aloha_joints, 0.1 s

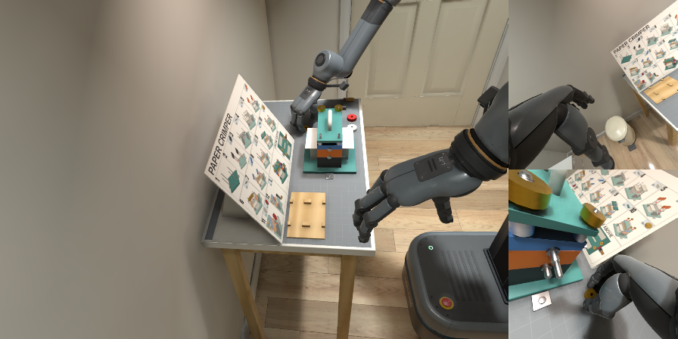R joints 69 57 -117 75 12 6 84, 632 -234 819, 1 1 -100, 81 59 2, 19, tips 17 28 124, 25 64 125, 6 63 125, -13 40 66. L joints -26 88 38 105 -92 67 -172, 478 427 1159, 0 0 -100, -100 -1 0, 96, tips 17 13 122, 29 -106 123, 6 -107 125, -18 -107 121. Torso joints 728. Base. Camera 604 778 1609, 17 -70 -69, -99 -10 -14
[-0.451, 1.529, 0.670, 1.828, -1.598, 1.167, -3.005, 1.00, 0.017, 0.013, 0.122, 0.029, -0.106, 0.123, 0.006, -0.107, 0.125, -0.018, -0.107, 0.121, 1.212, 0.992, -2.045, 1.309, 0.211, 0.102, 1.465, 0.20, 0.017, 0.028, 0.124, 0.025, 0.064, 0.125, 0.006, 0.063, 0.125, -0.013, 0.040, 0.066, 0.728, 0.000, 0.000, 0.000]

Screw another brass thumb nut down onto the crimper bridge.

[-0.451, 1.529, 0.670, 1.828, -1.598, 1.166, -3.005, 1.00, 0.017, 0.013, 0.122, 0.029, -0.106, 0.123, 0.006, -0.107, 0.125, -0.018, -0.107, 0.121, 1.211, 0.991, -2.044, 1.308, 0.211, 0.103, 1.465, 0.02, 0.018, 0.043, 0.120, 0.025, 0.059, 0.124, 0.006, 0.058, 0.123, -0.013, 0.040, 0.063, 0.728, 0.000, 0.000, 0.000]
